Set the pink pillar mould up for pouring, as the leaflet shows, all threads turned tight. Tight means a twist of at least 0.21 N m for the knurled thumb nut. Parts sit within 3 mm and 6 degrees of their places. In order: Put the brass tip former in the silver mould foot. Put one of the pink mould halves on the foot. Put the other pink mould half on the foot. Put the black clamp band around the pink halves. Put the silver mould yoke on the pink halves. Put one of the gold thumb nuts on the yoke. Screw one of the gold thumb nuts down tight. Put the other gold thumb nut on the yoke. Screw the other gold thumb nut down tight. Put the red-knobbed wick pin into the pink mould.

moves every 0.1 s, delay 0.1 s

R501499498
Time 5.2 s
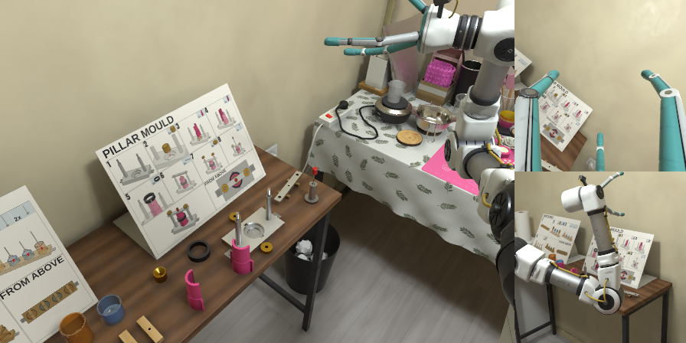C541 R548568445410507543543496590175t500404700i583548700m417548700e635645439

R502495498
R503487498e494497499
R503477498e492488499
R502469497501500501500e492480498
R501468497e495477499
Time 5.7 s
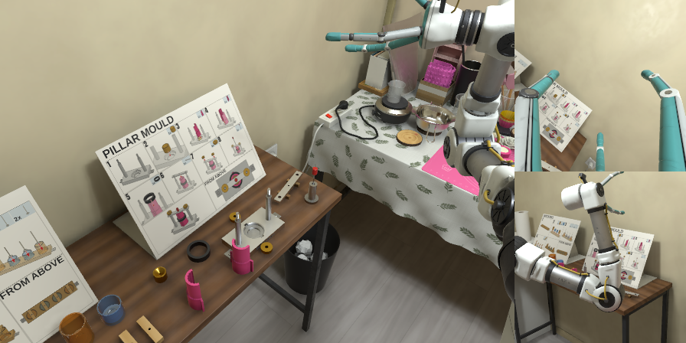C541 R549564446410507543543496590175t500404700i583548700m417548700e634639440

R499470498500500500500e497477499
R498476499e496482497
R499485499e496491495
Re496501495
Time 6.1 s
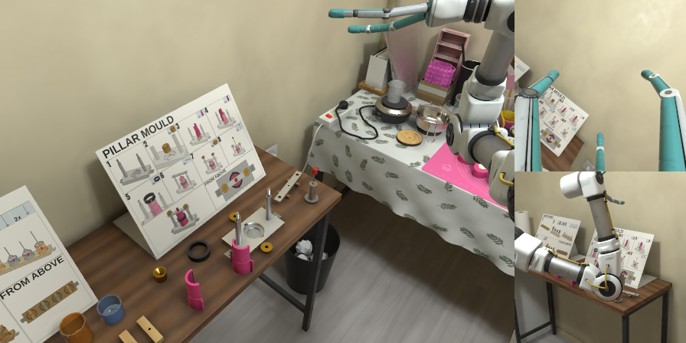C541 R548554445410507543543496590175t500404700i583548700m417548700e633631440

hold
hold
hold
hold
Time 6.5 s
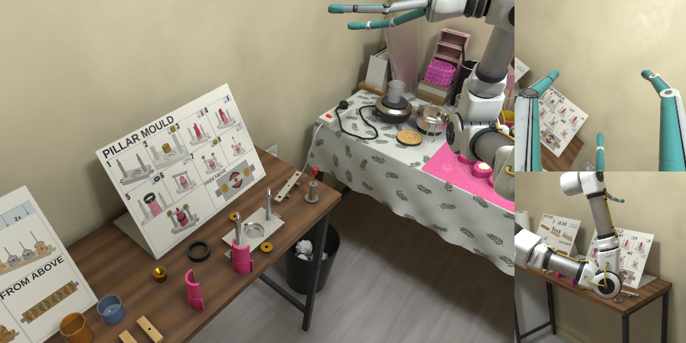C541 R548554446410507543543496590175t500404700i583548700m417548700e632631439

hold
R499498498
R497500498499499499500
R493501498499498499500e494505498
R489503498498497499500e491506498
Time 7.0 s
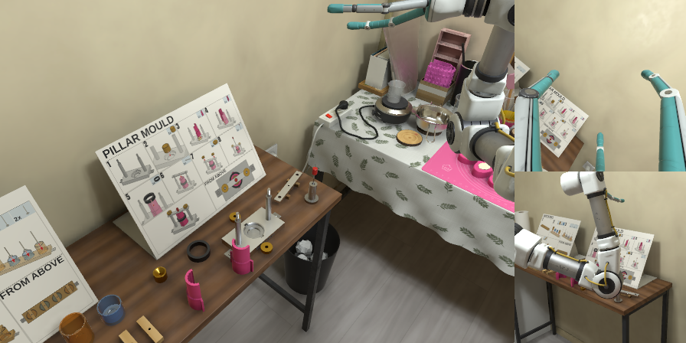C541 R547554445410508543542496590175t500404700i583548700m417548700e632631439

R484505497497497499500e488508499
R480508496496496498500e488507499
R475509495496495498500e486507499
R471510495495493497500e484507499
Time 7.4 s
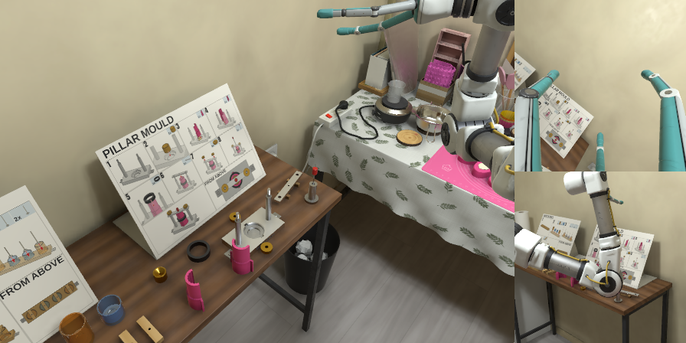C541 R540557445408511538538499592175t500404700i583548700m417548700e629631440

R467512493495493497500e481508499
R463514491494492496500e479507499
R459517488494491496500e476507497
R455518485494490495500e475506498
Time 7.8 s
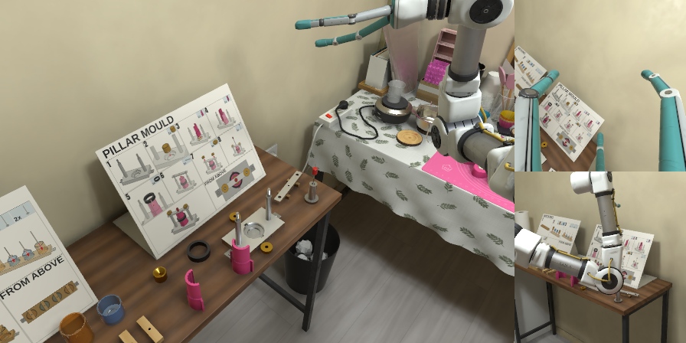C541 R528563442406518529530504595175t500404700i583548700m417548700e622632440

R452520482494490494500e473506498
R449521478494490494500e472504498
R447523474494490493500e471503498
R446525470495489493500e468502496
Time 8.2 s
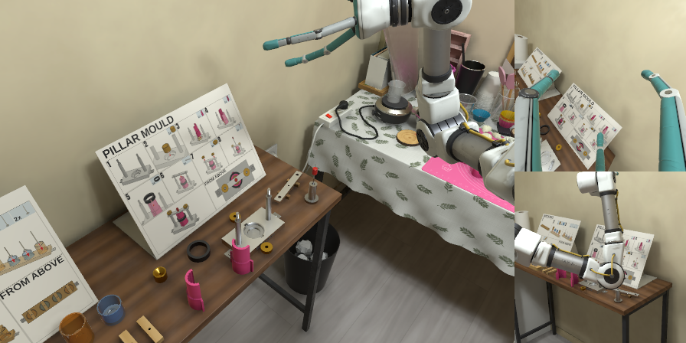C541 R510572435405527516519510598175t500404700i583548700m417548700e613632440

R445526466495489492500e469501497
R444528463496489491500e469499497
R445530459497489491500e468496496
R446532456498489490500e467496495
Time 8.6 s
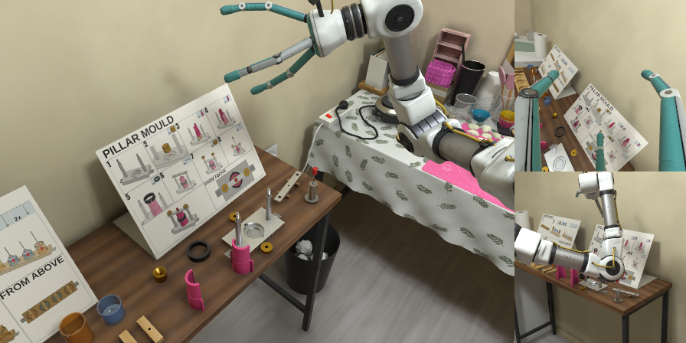C541 R491582423407537502508513599175t500404700i583548700m417548700e601630439

R448534454499489490500e469493495
R450536453500490489500e470490496
R454538453501491489500e472487496
R458539453502492489500e473486496
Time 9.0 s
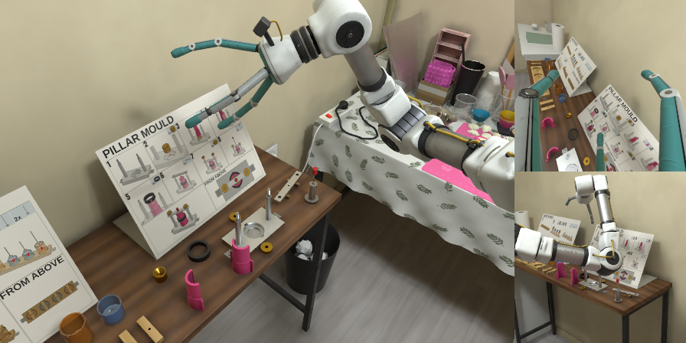C541 R473596407414549491498514599175t500404700i583548700m417548700e589626438

R461541455503492489500e474484495
R465542457505493489500e475482495
R469543462506494489500e477481495
R473543466507495489500e478480495
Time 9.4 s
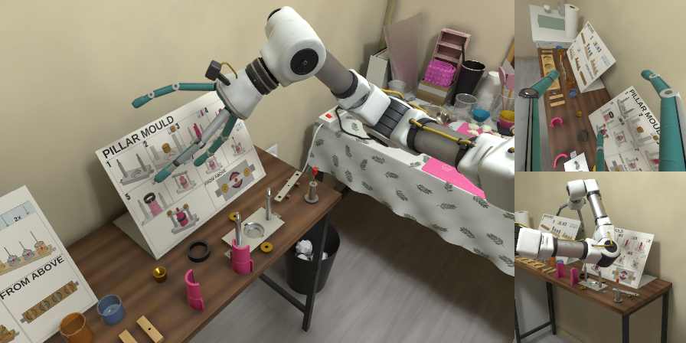C541 R460612392422561487491510599175t500404700i583548700m417548700e579620436

R477543471508496489500e479479495
R480543476508497490500e481479495
R483542482509497491500e483479495
R486540488509498491500e486480496
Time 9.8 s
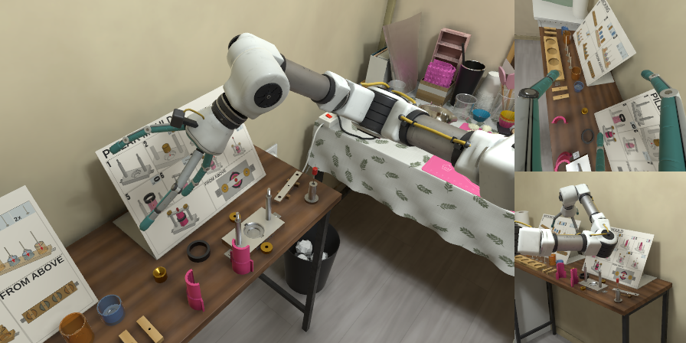C541 R453628384431572490488502599175t500404700i583548700m417548700e571612434

R489537493510499492500e487480496
R491534497510500492500e488480496
R493531501510500493500e490481496
R495528504509500494500e491482496
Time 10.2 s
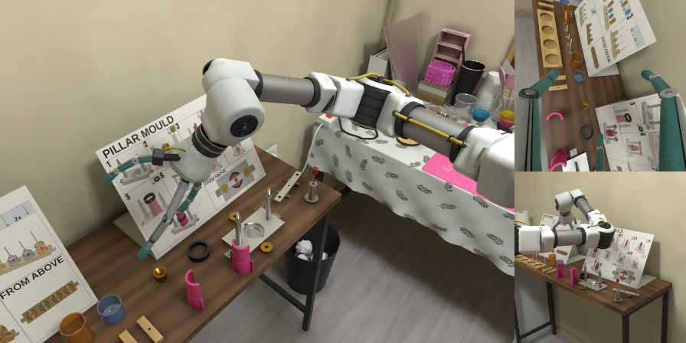C541 R449641383438579498486491599175t500404700i583548700m417548700e566605432

R496524507508501495500e492484496
R497521508508501496500e494486497
R498517509507501496500e496488498
R499515509506501497500e495490497
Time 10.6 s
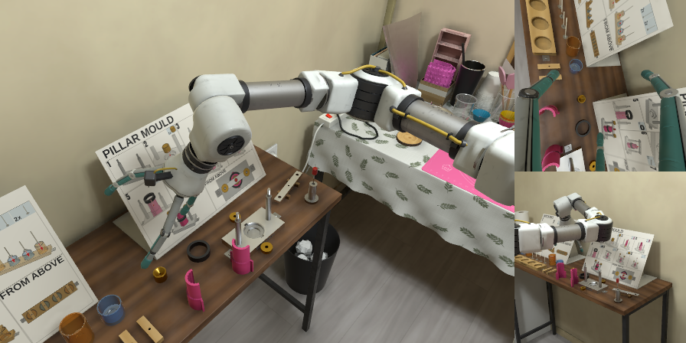C541 R448650386443582506486483598175t500404700i583548700m417548700e563600431

R499511508505501497500e498492499
R500508506504501498500e497494498
R500505504e500496500
R501502502502500499500
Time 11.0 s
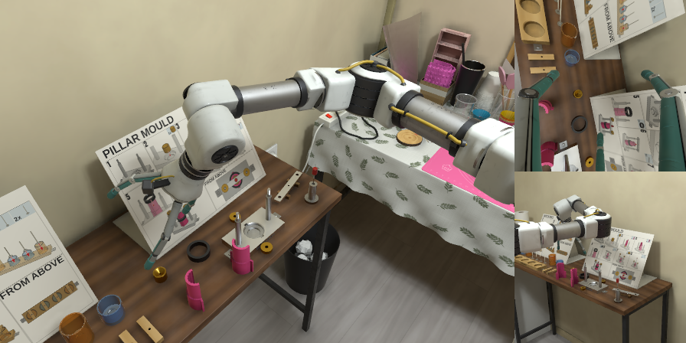C541 R448653390445583511487479597175t500404700i583548700m417548700e562597430

hold
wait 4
R501498498
R501497497
hold
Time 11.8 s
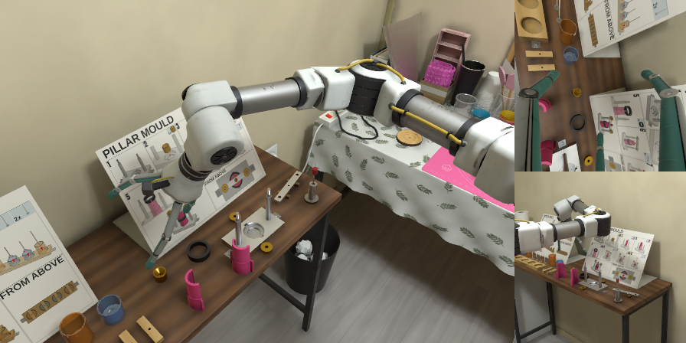C541 R448654390446583512487478597175t500404700i583548700m417548700e562596430

hold
hold
hold
B501505496
B504518488
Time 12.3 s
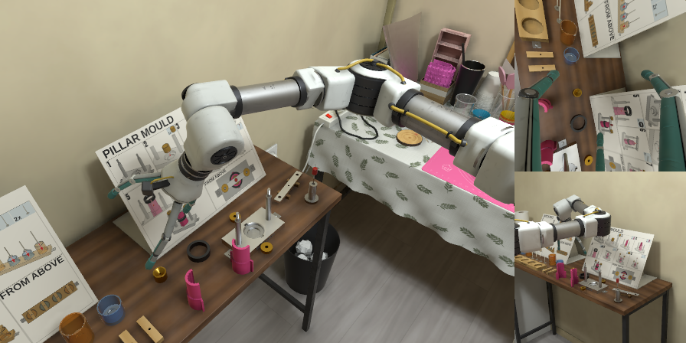C541 R448653390446583512487478597175t500404700i583548700m417548700e562596429

B507534477
B510547468
B512555463
B513556462
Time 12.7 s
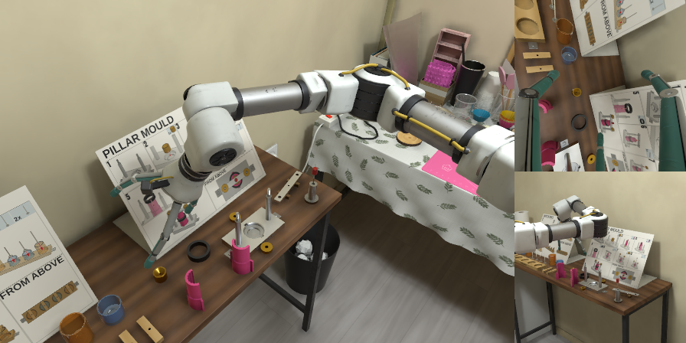C541 R448653389447583515494478597175t500404700i583548700m417548700e562596417

B512550464
B509539471
B506525481
B502510492
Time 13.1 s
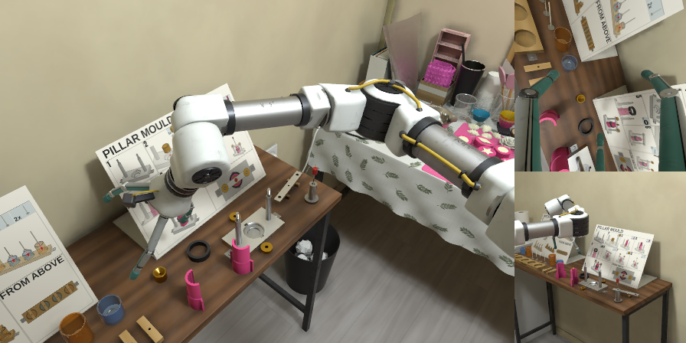C541 R445653384449583521503477597175t500404700i583548700m417548700e565596406

hold
hold
R503499502
hold
